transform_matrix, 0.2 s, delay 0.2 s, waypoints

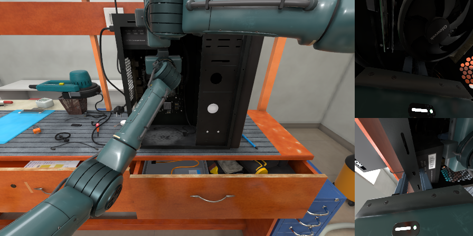R 631 73 1377, 96 29 0, 0 0 -100, 30. L 766 61 1265, 98 15 10, -15 99 0, 10. Base. Head 0 29. Camera 122 1 1359, 88 0 -48, 0 -100 0
right matrix: 0.287 0.000 0.958 0.631 -0.958 0.000 0.287 0.073 0.000 -1.000 0.001 1.377; gripper: 0.030
left matrix: 0.101 -0.150 0.984 0.766 0.012 0.989 0.150 0.061 -0.995 -0.003 0.101 1.265; gripper: 0.010
base: 0.000 0.000 0.000
head: 0.001 0.498

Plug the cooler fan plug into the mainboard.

right matrix: 0.290 0.000 0.957 0.629 -0.957 0.002 0.290 0.072 -0.002 -1.000 0.000 1.379; gripper: 0.000
left matrix: 0.124 -0.100 0.987 0.767 0.011 0.995 0.100 0.057 -0.992 -0.002 0.124 1.268; gripper: 0.007
head: 0.001 0.493
